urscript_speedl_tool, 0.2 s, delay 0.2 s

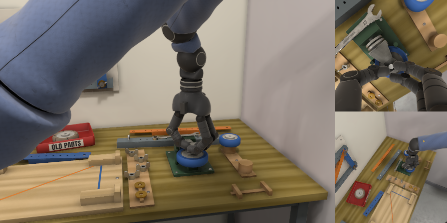R 61 362 775, 0 100 -1, 85 0 -53, 2, tips 0 -14 159, 15 13 160, -15 7 158. Base. Camera 434, -1 30 95, 100 2 0

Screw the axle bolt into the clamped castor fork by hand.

speedl(in_tool([0.006, -0.012, -0.001, -0.03, 0.02, 1.78]), a=5)
rq_move(255)
set_thumb([0.000, 0.006, -0.005])
set_index([0.000, -0.009, 0.000])
set_middle([0.000, 0.000, 0.000])
set_base([0.000, 0.000, 0.00])
